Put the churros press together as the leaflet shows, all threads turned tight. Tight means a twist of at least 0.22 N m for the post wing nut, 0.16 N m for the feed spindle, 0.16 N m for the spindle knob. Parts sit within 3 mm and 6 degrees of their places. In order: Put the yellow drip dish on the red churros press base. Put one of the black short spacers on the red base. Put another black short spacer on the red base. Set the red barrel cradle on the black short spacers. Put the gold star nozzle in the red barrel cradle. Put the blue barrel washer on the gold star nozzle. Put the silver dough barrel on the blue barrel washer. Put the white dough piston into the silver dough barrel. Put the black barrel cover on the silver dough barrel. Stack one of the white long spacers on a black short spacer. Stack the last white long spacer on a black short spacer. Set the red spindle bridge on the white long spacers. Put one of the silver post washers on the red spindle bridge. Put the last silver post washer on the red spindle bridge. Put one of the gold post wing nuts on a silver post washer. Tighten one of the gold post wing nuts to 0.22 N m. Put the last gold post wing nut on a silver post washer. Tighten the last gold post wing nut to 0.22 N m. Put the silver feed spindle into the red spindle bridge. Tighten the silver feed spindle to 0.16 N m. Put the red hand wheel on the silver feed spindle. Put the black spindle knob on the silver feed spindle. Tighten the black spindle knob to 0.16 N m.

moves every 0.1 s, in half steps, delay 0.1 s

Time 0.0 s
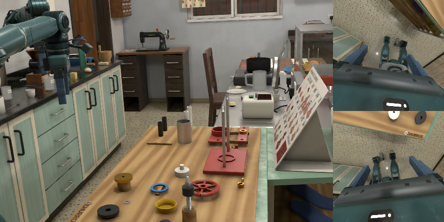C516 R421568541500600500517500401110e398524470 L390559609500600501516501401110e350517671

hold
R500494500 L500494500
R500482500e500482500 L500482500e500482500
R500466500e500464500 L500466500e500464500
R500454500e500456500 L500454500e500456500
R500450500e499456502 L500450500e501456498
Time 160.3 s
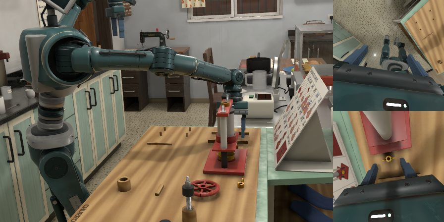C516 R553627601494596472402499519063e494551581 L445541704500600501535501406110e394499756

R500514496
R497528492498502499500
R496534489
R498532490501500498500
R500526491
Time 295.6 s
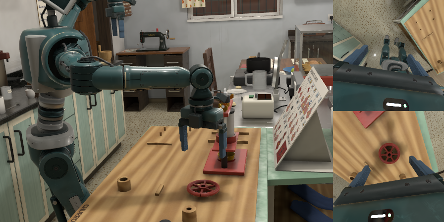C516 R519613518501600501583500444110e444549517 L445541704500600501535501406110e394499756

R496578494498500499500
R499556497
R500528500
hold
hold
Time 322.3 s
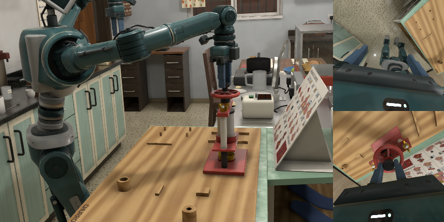C516 R542571569500600501570499572030e475533540 L445541704500600501535501406110e394499756

R501500498498608499500e501490503
R501500498498606499500
R501500498497608501500
R501500498497610501500
R501500498498608499500
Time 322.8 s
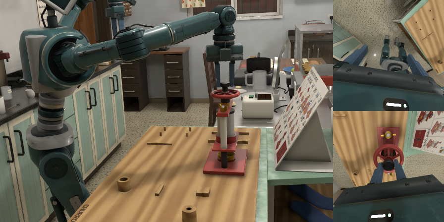C516 R543571569501600500598500479030e475532540 L445541704500600501535501406110e394499756

R501500498500608500500
R501500498500584500500
R501500498499542502500
hold
hold
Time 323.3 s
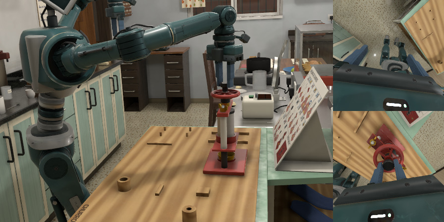C516 R543571569500600500569500428030e475532540 L445541704500600501535501406110e394499756

R501500498500500500513
hold
hold
hold
R499500502499492502500
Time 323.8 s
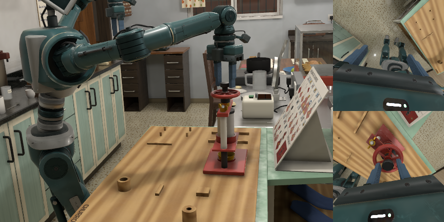C516 R543571569501600500569500428043e475532540 L445541704500600501535501406110e394499756

R499500502500454500500
R500500500500414500500e498496499
R501500498500396500500
R500500500500394500500
R500502500500392500500
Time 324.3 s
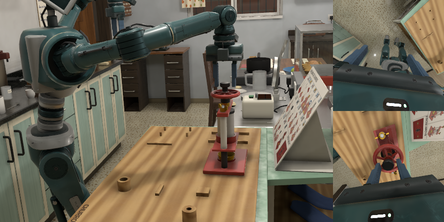C516 R543571569500600500600500492043e475532540 L445541704500600501535501406110e394499756

R500500500500390500500
R500500500500392500500
R500500500500394500500e500496500
R500500500500392500500
R500498500500392500500
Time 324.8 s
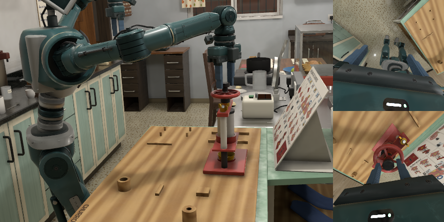C516 R543571569500600500558499581043e475532540 L445541704500600501535501406110e394499756

R500500500500392500500
R500500500500392500500
R500500500500392500500
R500500500500392500500
R500500500500392500500e496498498
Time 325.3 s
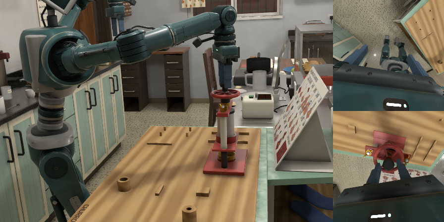C516 R543571569500600500462500592043e475533540 L445541704500600501535501406110e394499756

R500500500500392500500
R500500500500392500500
R500500500500392500500
R500500500500392500500
R500500500500390500500
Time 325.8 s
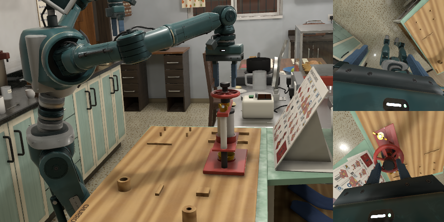C516 R543571569500600500401500516043e475534540 L445541704500600501535501406110e394499756

R500502500499392502500e499496502
R500500500499392502500
R500498500500392500500
R500500500500392500500
R500500500500392500500
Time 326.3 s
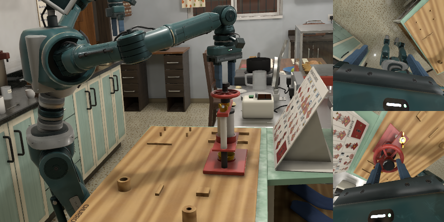C516 R543571569500600500435500424043e475534540 L445541704500600501535501406110e394499756

R500500500500392500500
R500500500500392500500e498496499
R500500500500400500500
R500500500500438500500
R500502500499478502500
